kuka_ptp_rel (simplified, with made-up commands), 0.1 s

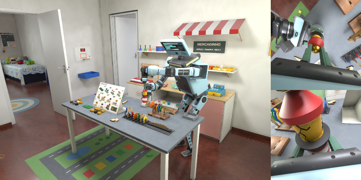R joints 50 21 -39 101 -135 41 -13, 566 -18 95, 57 70 -43, 78 -63 -1, 63. L joints 120 2 -93 65 -85 89 -146, 560 -24 221, 0 0 -100, 48 88 0, 25. Torso joints 415. Base. Camera 1330 1766 785, -33 -90 -29, -94 35 -3

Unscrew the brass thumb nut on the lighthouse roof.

R: GRIP(55.0)
L: PTP_REL {A1 0.03, A2 -0.14, A3 -0.08, A4 -0.27, A5 0.09, A6 -0.04, A7 5.59}
L: GRIP(0.0)
